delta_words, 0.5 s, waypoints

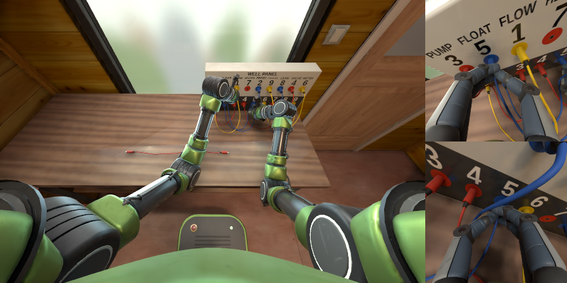R 237 572 612, 0 54 84, 89 -38 24, 0, tips 0 -4 144, 12 1 144, -12 7 147. L 73 466 613, 0 54 84, 89 38 -25, 0, tips 0 6 144, 12 -2 144, -12 -9 148. Base. Head 0 56. Camera 638, 0 83 55, 100 0 0

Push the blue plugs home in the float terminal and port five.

R up 2 near 1 tipaway 0 open 32t500479502i500522503m500517499 L up 1 near 1 open 30t500518501i500480502m500486499 B500500500
